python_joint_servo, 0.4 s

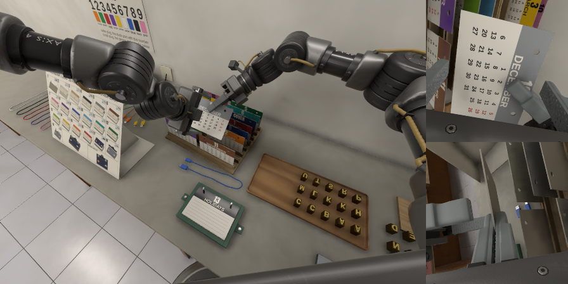R joints 92 31 -92 85 -44 35 -59, 588 -55 210, -10 80 -59, 57 -44 -69, 1. L joints 113 14 -113 115 -43 -27 59, 564 -16 208, 57 -44 -70, 55 -43 72, 110. Torso joints 742. Base. Head -6 50. Camera 127 -9 584, 64 -7 -76, -11 -99 0
right.servo_j([1.608, 0.550, -1.599, 1.475, -0.772, 0.616, -1.028])
right.gripper.move(0.001)
left.servo_j([1.969, 0.244, -1.968, 2.012, -0.754, -0.478, 1.028])
left.gripper.move(0.110)
torso.move(0.742)
base.move(0.000, 0.000, 0.000)
head.move(-0.110, 0.866)

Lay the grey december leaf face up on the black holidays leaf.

right.servo_j([1.608, 0.548, -1.600, 1.472, -0.773, 0.618, -1.030])
right.gripper.move(0.000)
left.servo_j([1.949, 0.236, -1.971, 1.986, -0.739, -0.482, 1.007])
head.move(-0.111, 0.866)
